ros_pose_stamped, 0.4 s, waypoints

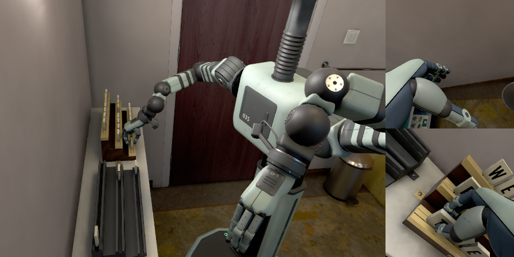R 381 -428 70, 5 5 -100, 92 -38 3, 14, tips 12 25 104, 20 51 106, 5 51 105, -8 36 47. L 461 342 433, 0 0 -100, -96 -29 0, 81, tips 13 10 103, 18 -89 104, 3 -89 105, -11 -90 102. Base. Camera 767 573 862, -48 -68 -55, -85 52 10
right_pose: {position: {x: 0.3810, y: -0.4275, z: 0.0704}, orientation: {x: -0.831, y: -0.555, z: -0.035, w: 0.004}}
right_gripper: {position: 0.0139}
right_thumb: {thumb_x: 0.0122, thumb_y: 0.0249, thumb_z: 0.1044}
right_index: {index_x: 0.0200, index_y: 0.0512, index_z: 0.1060}
right_middle: {middle_x: 0.0047, middle_y: 0.0515, middle_z: 0.1047}
right_ring: {ring_x: -0.0083, ring_y: 0.0362, ring_z: 0.0472}
left_pose: {position: {x: 0.4608, y: 0.3415, z: 0.4335}, orientation: {x: 0.803, y: -0.596, z: 0.000, w: 0.001}}
left_gripper: {position: 0.0806}
left_thumb: {thumb_x: 0.0126, thumb_y: 0.0103, thumb_z: 0.1033}
left_index: {index_x: 0.0177, index_y: -0.0890, index_z: 0.1043}
left_middle: {middle_x: 0.0034, middle_y: -0.0895, middle_z: 0.1053}
left_ring: {ring_x: -0.0106, ring_y: -0.0901, ring_z: 0.1021}
base: {forward: 0.0000, left: 0.0000, turn_left: 0.000}

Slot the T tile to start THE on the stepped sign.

right_pose: {position: {x: 0.3807, y: -0.4283, z: 0.0934}, orientation: {x: -0.831, y: -0.555, z: -0.035, w: 0.005}}
right_gripper: {position: 0.0152}
right_thumb: {thumb_x: 0.0123, thumb_y: 0.0255, thumb_z: 0.1044}
right_index: {index_x: 0.0200, index_y: 0.0538, index_z: 0.1050}
right_middle: {middle_x: 0.0047, middle_y: 0.0531, middle_z: 0.1047}
right_ring: {ring_x: -0.0083, ring_y: 0.0340, ring_z: 0.0543}
left_pose: {position: {x: 0.4610, y: 0.3415, z: 0.4334}, orientation: {x: 0.803, y: -0.596, z: 0.000, w: 0.001}}
